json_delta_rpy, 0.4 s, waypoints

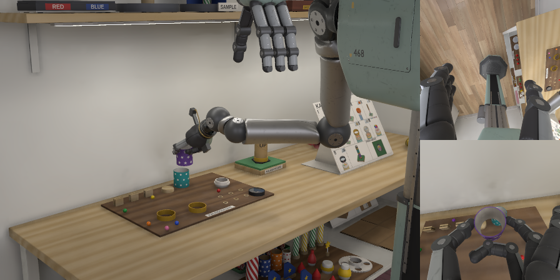R 315 -700 169, 18 -79 -59, -97 -24 4, 53, tips 0 -36 145, 23 104 128, 0 35 147, -23 -22 98. L 476 100 552, 0 0 -100, 0 -100 0, 126, tips 0 76 145, 23 -74 147, 0 -74 147, -23 -74 147. Base. Camera 894 872 634, -38 -89 -25, -92 39 0

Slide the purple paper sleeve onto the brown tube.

{"right": {"position": {"x": -119.8, "y": -55.5, "z": 57.9}, "rotation": {"roll": -2.0, "pitch": 0.8, "yaw": -0.5}, "grip": 0.30, "thumb": {"thumb_x": 0.0, "thumb_y": 1.7, "thumb_z": 0.4}, "index": {"index_x": 0.0, "index_y": 0.0, "index_z": -0.1}, "middle": {"middle_x": 0.0, "middle_y": -2.7, "middle_z": -0.3}, "ring": {"ring_x": 0.0, "ring_y": 0.1, "ring_z": 0.0}}, "left": {"position": {"x": -0.1, "y": -0.2, "z": 0.1}}}
